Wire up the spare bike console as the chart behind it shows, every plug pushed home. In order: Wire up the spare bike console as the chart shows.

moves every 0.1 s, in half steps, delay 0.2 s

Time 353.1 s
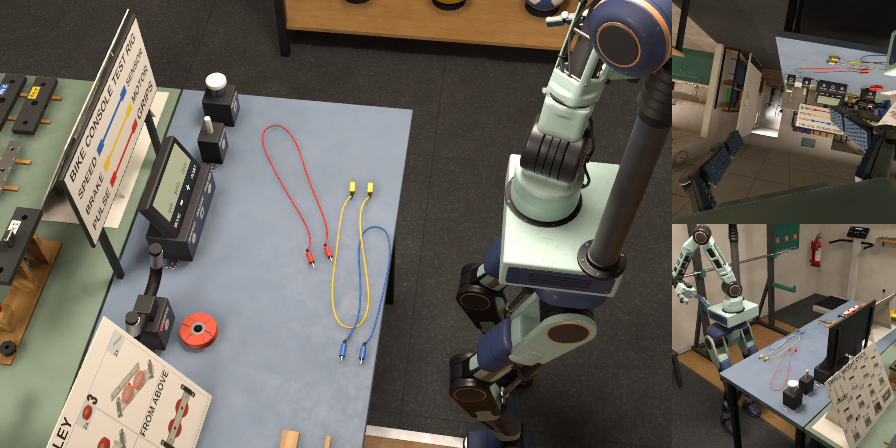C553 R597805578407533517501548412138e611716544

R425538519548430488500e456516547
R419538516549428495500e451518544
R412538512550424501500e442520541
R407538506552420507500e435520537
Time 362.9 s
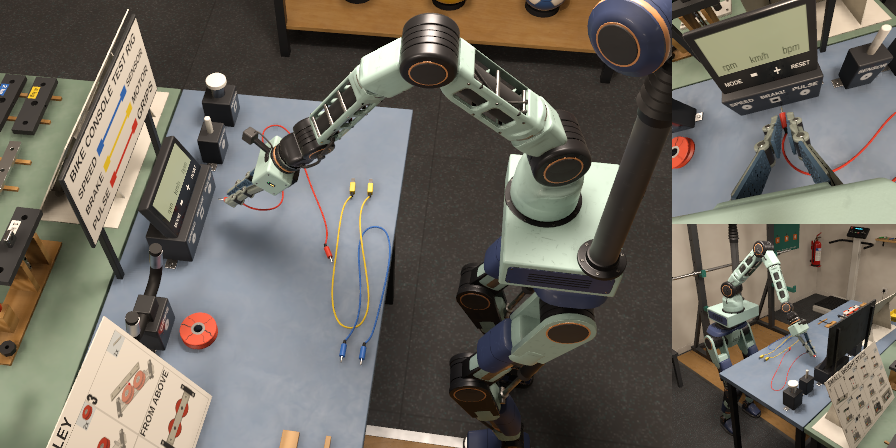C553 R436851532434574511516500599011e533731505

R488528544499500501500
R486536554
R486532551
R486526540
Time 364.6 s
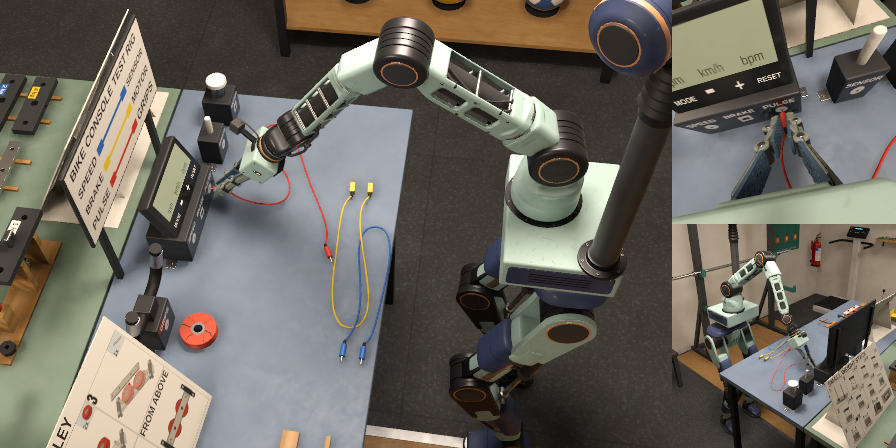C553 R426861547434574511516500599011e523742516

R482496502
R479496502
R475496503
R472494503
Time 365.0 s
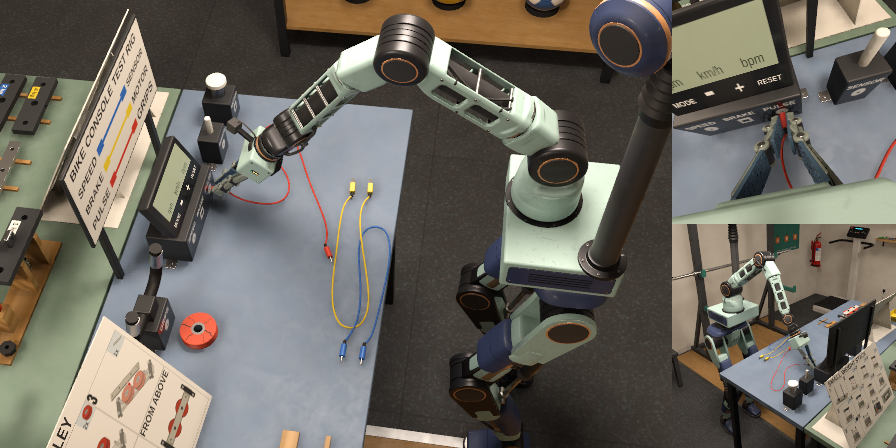C553 R425861547435575511516500599011e523742519

R476494502
R479494502
hold
hold
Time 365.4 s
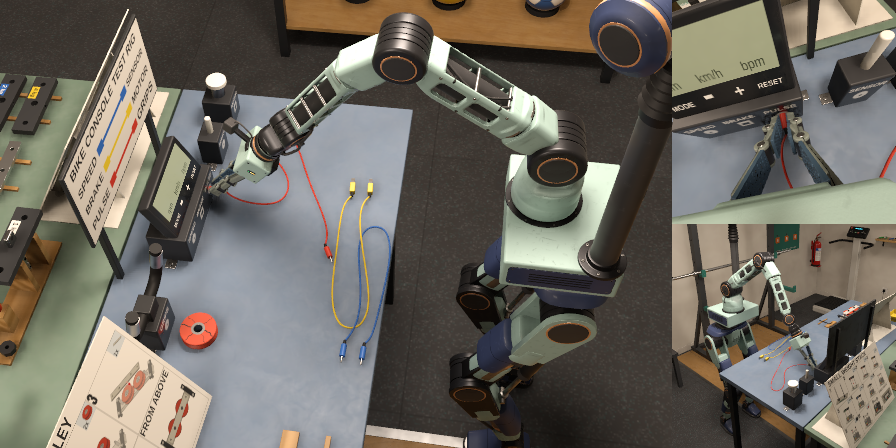C553 R424861548435575511516500599011e523743520

R486494503
R493496501
R499498501
R501498501
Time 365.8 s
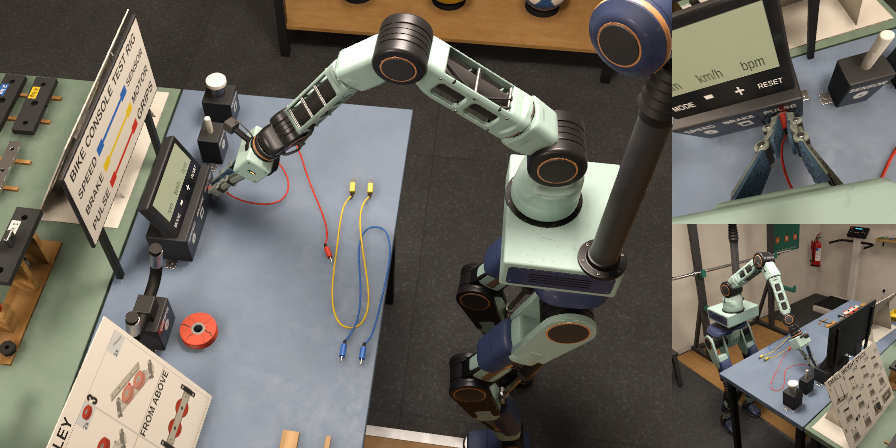C553 R424861548434575511516500599011e523743519

R503498500e501498501
Re503498506
hold
hold
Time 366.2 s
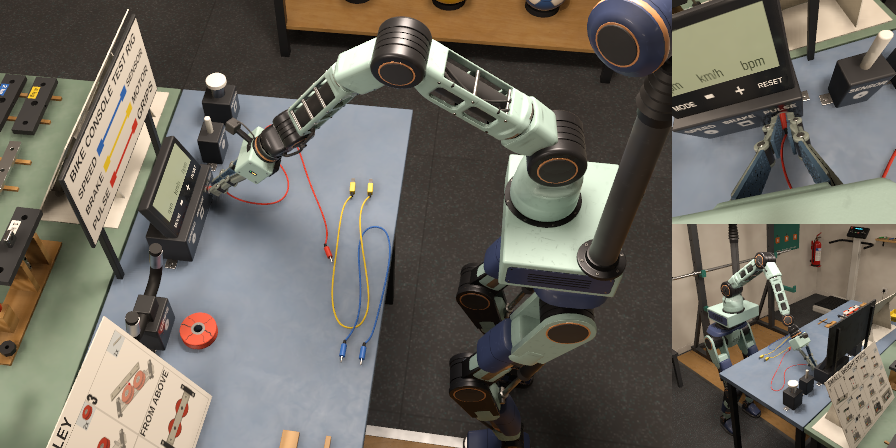C553 R424861548433574511516500599011e523743518

R503498500500500500521
hold
hold
hold
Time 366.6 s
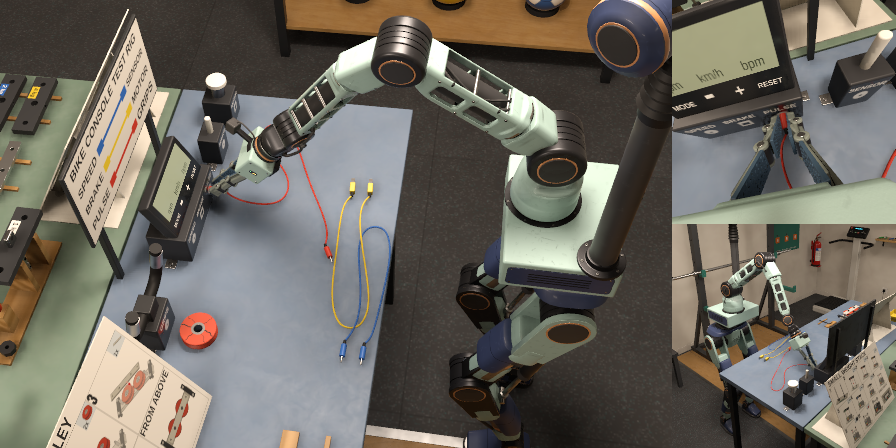C553 R425861548433574511516500599021e523742518

hold
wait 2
R510490499500498500500
R523480494500496500500
R532470490499488501500
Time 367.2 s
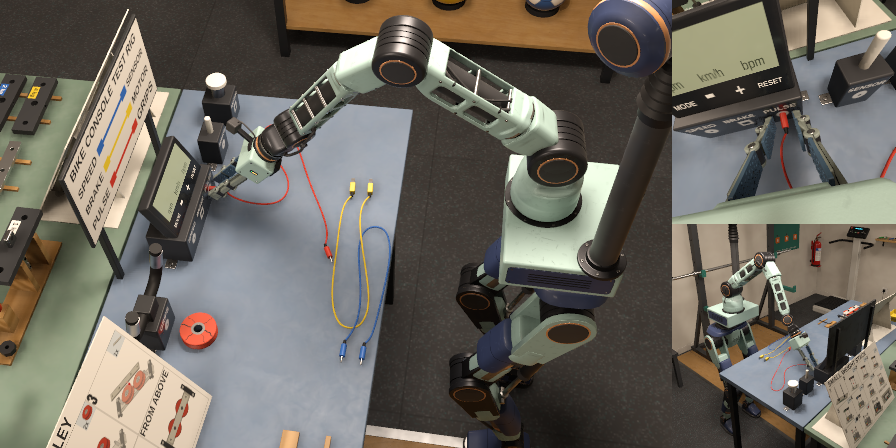C553 R425860547433574511516500599032e524741518

R538466484499478501500
R538472484499470499500
R535478484499466499500
R532484484497464500500
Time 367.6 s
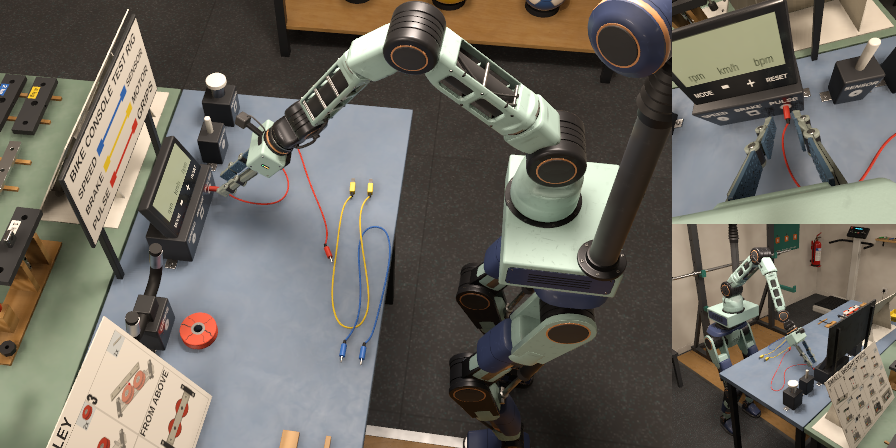C553 R432854545432573503504500600032e531734524

R531486483497462500500
R532488481499460501500
R534490483499462501500
R534492483497462500500
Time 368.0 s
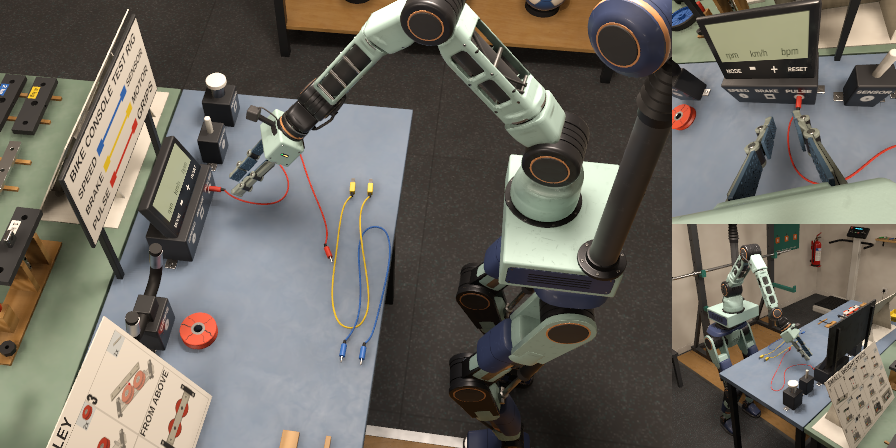C553 R439850542434574484477500597032e537731534

R534492483497462500500
R534494483497462500500
R534496483497462500500
R534496483500462500500
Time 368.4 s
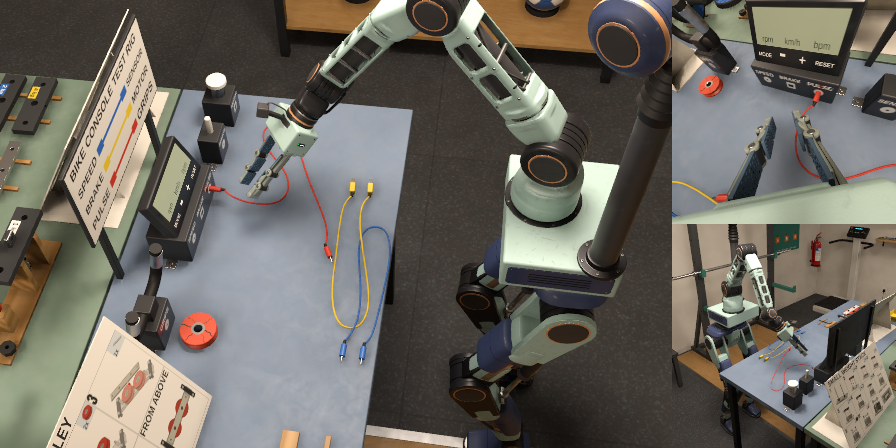C553 R447849538441573466450500587032e539731537

R534496480500462500500
R532496481499462501500
R532498481497462500500
R532500481497464500500
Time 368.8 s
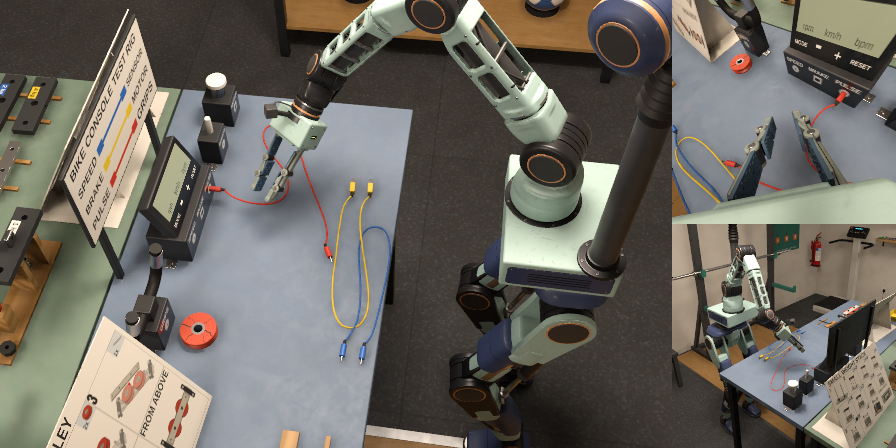C553 R455848534453573451428500569032e538733539

R534502480499464501500
R534502480499462501500
R534502480500462500500
R532504481500464500500e482514496
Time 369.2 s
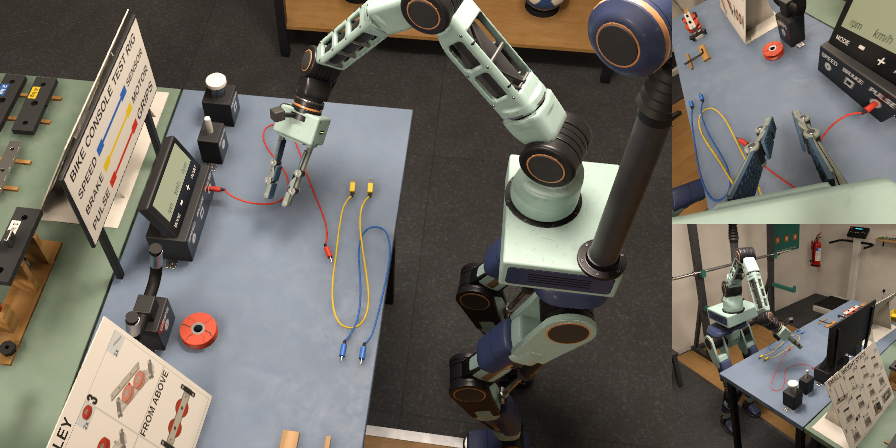C553 R462848530469573439411500546032e536735541

R531504480499464501500
R532508479497462500500
R532508481499464499500
R532510481500464500500
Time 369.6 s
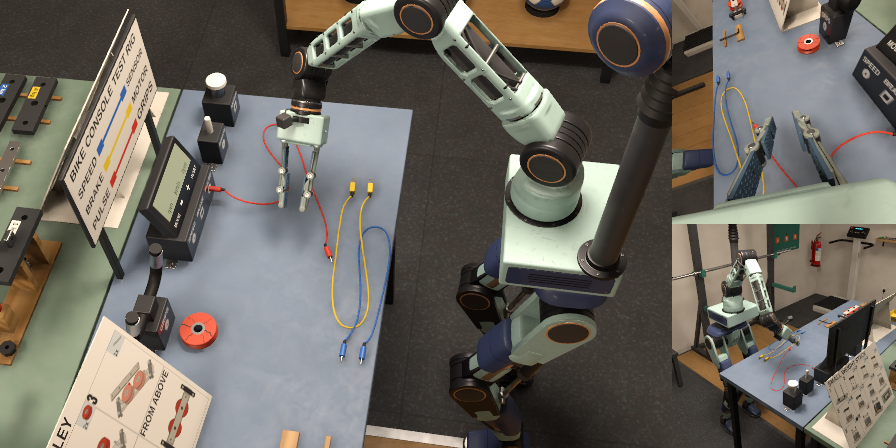C553 R470849525487573433402500520032e533739541

R531512480499462501500
R530514479499462501500
R528518480500464500500
R527522481500468500500
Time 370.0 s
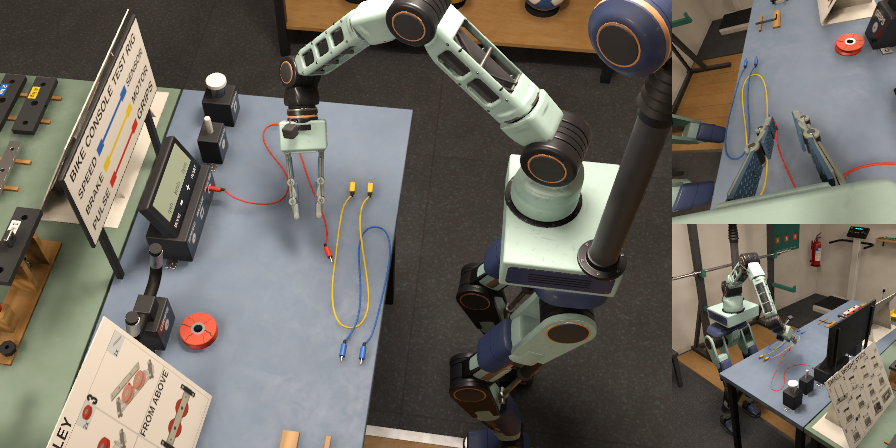C553 R476852521506572431400500491032e529742541

R524526481499474499500
R515524484500482500500
R510518490500492500500
R506508494500498500500
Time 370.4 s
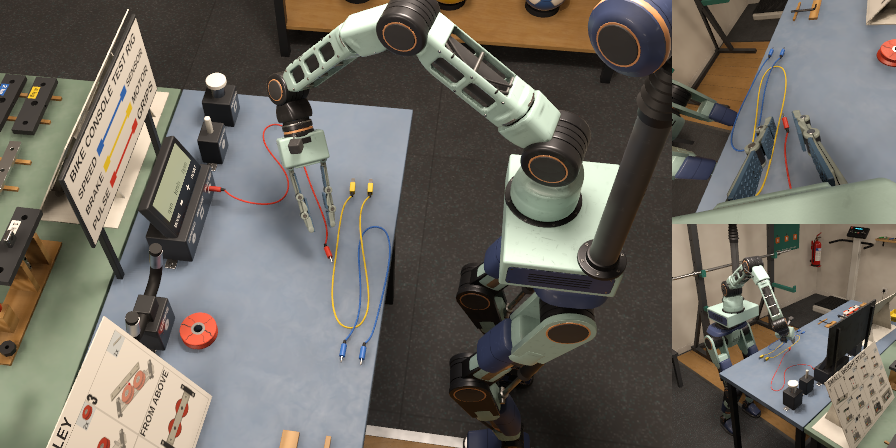C553 R482857517522572434405500469032e525746539

R501502499
hold
hold
R499514504500500500486
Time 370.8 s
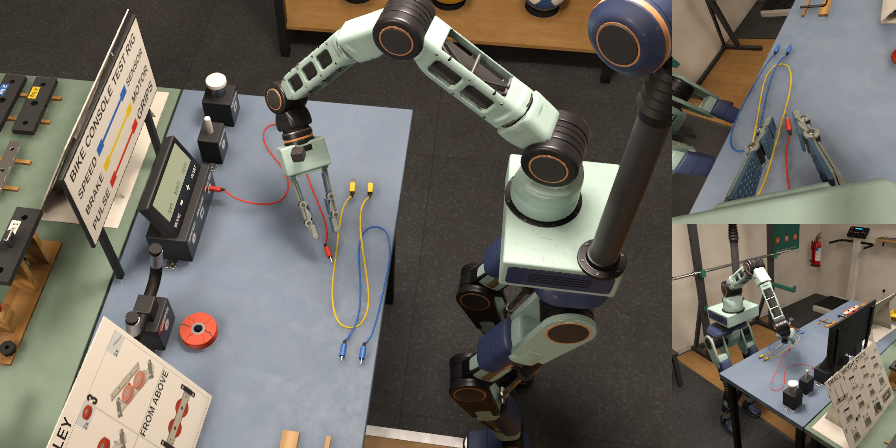C553 R483858516523572435406500467032e525747539

R497528506500502500500
R497542503e484524502
R501546499
R503540491
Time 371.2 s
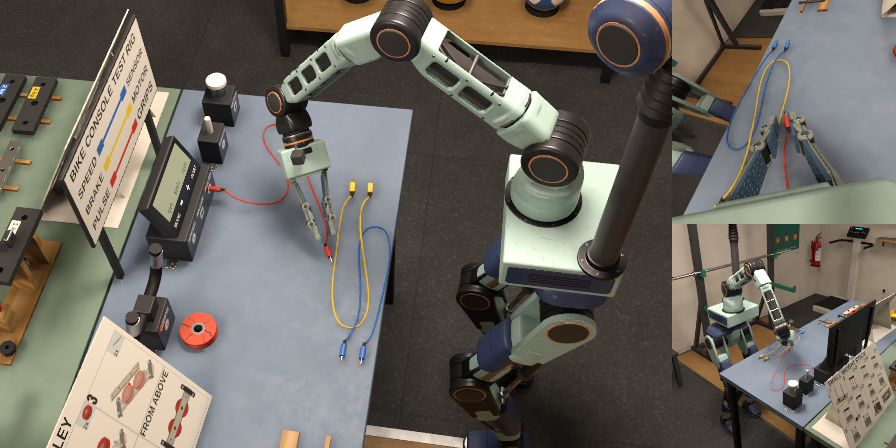C553 R482864517522572435405500468018e523750540

R503528489
R504514487
R504508490
hold
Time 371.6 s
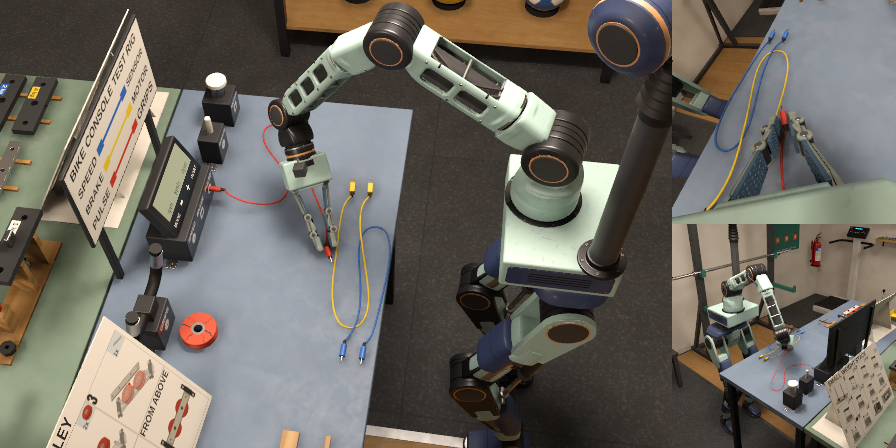C553 R483870514522572435405500468018e520754540

hold
hold
R500500500500500500482
hold
hold
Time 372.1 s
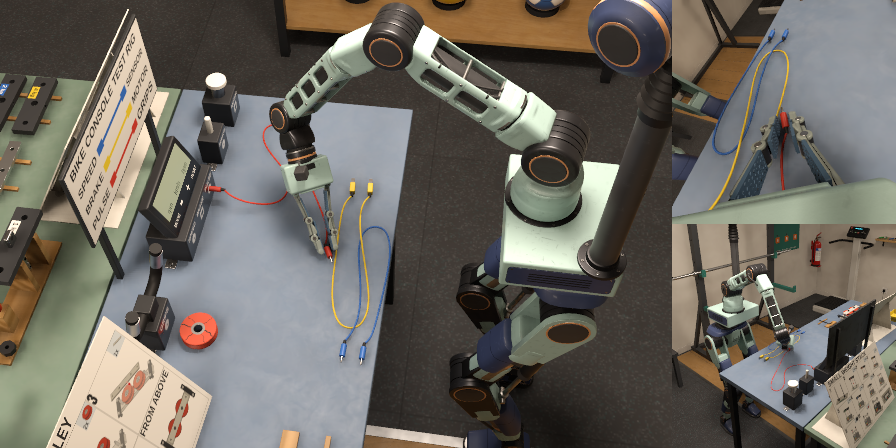C553 R483871514522572435405500468018e520754540

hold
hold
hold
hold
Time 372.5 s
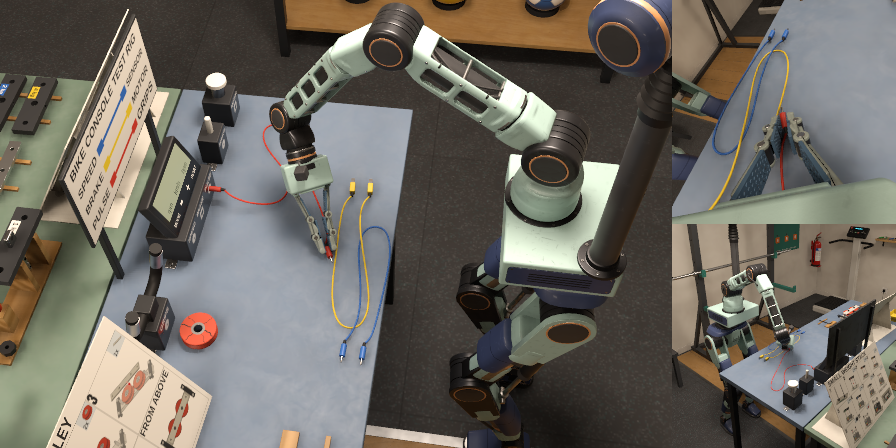C553 R483871514522572435405500468011e520754540

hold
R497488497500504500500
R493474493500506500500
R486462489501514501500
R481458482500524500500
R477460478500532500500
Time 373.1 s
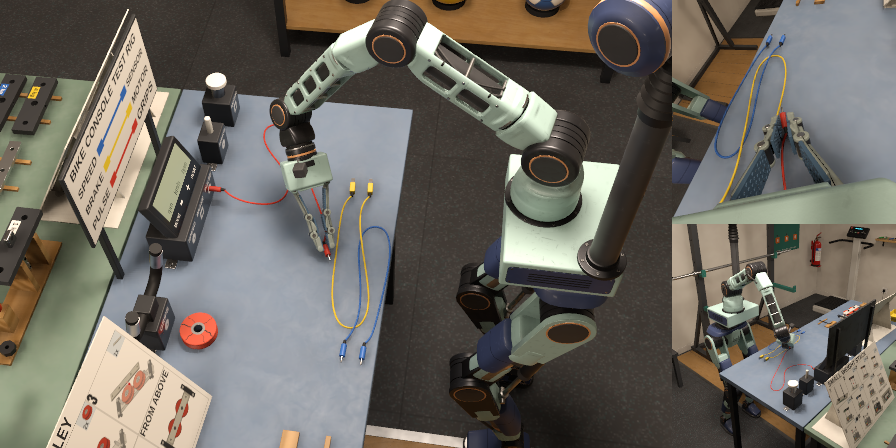C553 R481866512518573434404500474012e523750539

R473468476500534500500
R470476473500536500500
R469480472500536500500
R469482472500536500500e520470480
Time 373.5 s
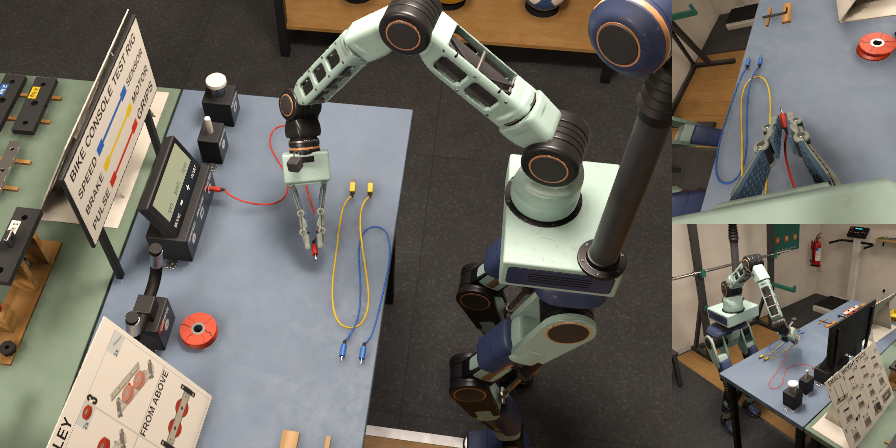C553 R476859507500573431400500499011e529741537

R469484472501536499500
R470488473501536499500
R469488472500538500500
R467488471500538500500
